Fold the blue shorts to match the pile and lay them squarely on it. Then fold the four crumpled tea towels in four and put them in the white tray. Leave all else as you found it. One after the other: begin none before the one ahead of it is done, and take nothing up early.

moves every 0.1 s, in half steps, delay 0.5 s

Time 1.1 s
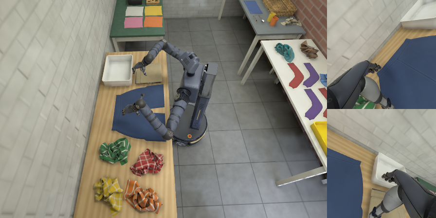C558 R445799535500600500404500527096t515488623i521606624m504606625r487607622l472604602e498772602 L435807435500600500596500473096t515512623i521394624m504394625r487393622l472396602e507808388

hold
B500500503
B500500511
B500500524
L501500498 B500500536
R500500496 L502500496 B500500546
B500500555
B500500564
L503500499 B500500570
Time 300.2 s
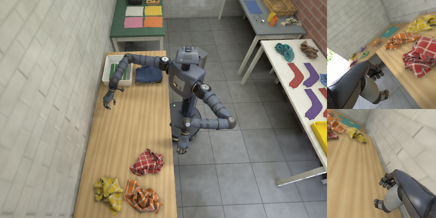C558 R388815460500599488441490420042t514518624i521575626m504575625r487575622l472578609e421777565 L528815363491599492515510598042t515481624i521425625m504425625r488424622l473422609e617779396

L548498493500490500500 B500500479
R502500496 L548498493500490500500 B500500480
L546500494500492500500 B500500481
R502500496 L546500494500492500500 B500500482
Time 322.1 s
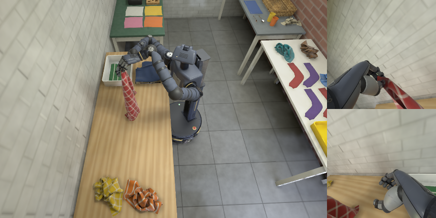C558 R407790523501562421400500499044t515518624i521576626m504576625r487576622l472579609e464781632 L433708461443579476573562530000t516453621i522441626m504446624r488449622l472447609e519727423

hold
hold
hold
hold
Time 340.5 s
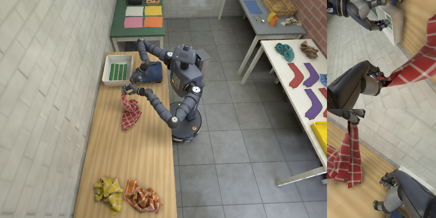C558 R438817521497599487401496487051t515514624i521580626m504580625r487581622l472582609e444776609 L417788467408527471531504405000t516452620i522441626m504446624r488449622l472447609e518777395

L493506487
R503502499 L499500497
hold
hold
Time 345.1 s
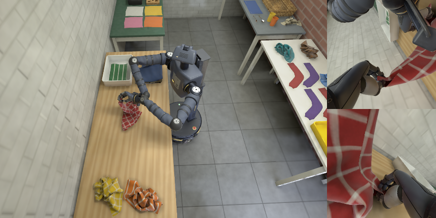C558 R424851493476597511411474537015t516534623i521563624m504565624r487562622l472564609e435771544 L412794456410534472532508406000t516452620i522441626m504446624r488449622l472447609e521777393

R503500499t501516495i500492497m500496498
Rt502525490i499487495m501494497r500497500l500497500
Rt502522491i499488496
Rt502516493i499491497m500495499
R503500499i500490496
Rt503515493i500488496m500496499r500498500l501499500
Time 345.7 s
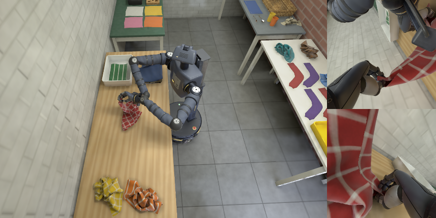C558 R424851493476597511411474537015t515533623i521562625m504564625r487561622l472563610e435771544 L412794456410534472532508406000t516452620i522441626m504446624r488449622l472447609e521777393

R504500497t503515493i500487496m500495499l501498500
R505500498t502516493r500498500
R505502498t502516492i499486495r500498500l500497500
Rt502517492i499485495m501495499r500497500
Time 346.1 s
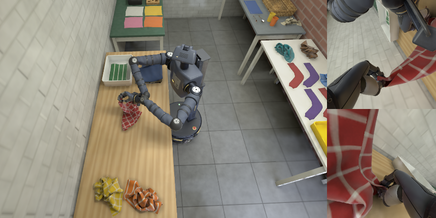C558 R424851493476597511411474537000t515547619i520558624m504559623r487559622l472561609e435772544 L412794456410534472532508406000t516452620i522441626m504446624r488449622l472447609e521777393

Rt502517491m501495498l500497500
Rt502518491
Rt502519491i498484494m500494498r500498500l500498500
hold
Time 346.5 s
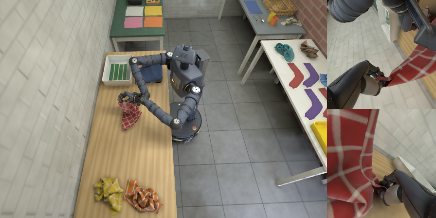C558 R425851493476597511411474537000t516548620i521558625m504557624r487557622l473559610e435772543 L412794456410534472532508406000t516452620i522441626m504446624r488449622l472447609e521777393

Rt502519490
Rt503520490i498483493m500493497r500499500l500499500
hold
R502496501i499483493 L500498500
R503484504499498502500m501493497r500499500l500499500 L500490496503498499500
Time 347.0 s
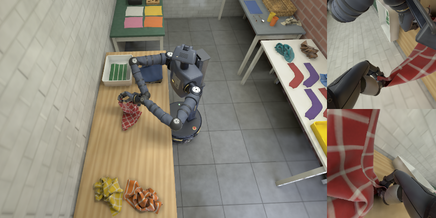C558 R426851493476597511411474537000t516547621i521557625m504556624r487553622l472555610e435772543 L412794456410534472532508406000t516452620i522441626m504446624r488449622l472447609e521777393

R504466506501496503500i500482493 L500482491508496497500
R505446507501494503500 L501470485513492497500
R509430509500492504500e507448521 L504460479516490495500
R511422510502492505500t503521489e513434518 L505456476516490495500
R512422508502492505500r500499500e521424512 L506456474516490495500
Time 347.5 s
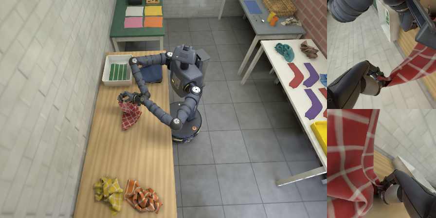C558 R426849493475596510411473536000t516548621i521558625m503555624r487552622l472554610e435771544 L412793456411535472533510406000t516452620i522441626m504446624r488449622l472447609e521777393

R511422505502492505500l500499500e522428513 L506454474517490493500
R511424501503492504500e529426514 L508454475519490494500
R510424498501492503500e533428514 L510454476519490494500
R511422496500490504500e530436520 L512454472519488494500
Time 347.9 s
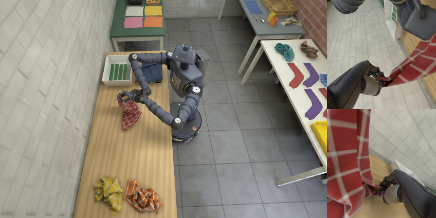C558 R427836495472596509410471531000t515548621i520558626m503554624r487552622l472553610e437761548 L412786452414541471539518410000t516452620i522441626m504446624r488449622l472447609e524773393

R513422497502490505500e526448524 L514452471520488492500
R513422497502490505500e534444521 L516454472520490492500
R511422496502490505500e543436521 L518452473521490495500
R513422496501490503500e540446522 L519452471521488495500
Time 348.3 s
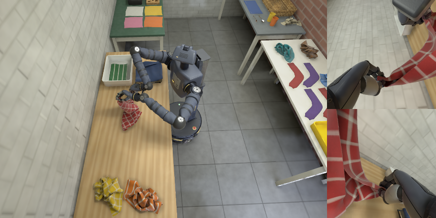C558 R429819495468595508409467526000t515548621i520558626m503554624r487551622l472553610e443745551 L414777446418549470547527416000t516452620i522441626m504446624r488449622l472447609e527768392

R514424494501492503500e532460525 L521450470519488494500
R513424493500492504500 L521452470519488494500
R512424495502490505500 L522452473520488492500
R513422496502490505500 L524452474520488492500
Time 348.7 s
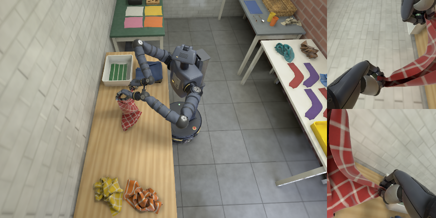C558 R431802494464593506409464518000t515548621i520558626m503554624r487551622l472553610e450732556 L418767440423557472555537425000t516452620i522441626m504446624r488449622l472447609e532764391

R515422496500490504500 L526452475519490494500
R517422497500490504500e528474525 L526454475519490494500
R517424497500490504500e529476523 L526454475520488492500
R517424497500490504500e527480522 L527454478521488493500
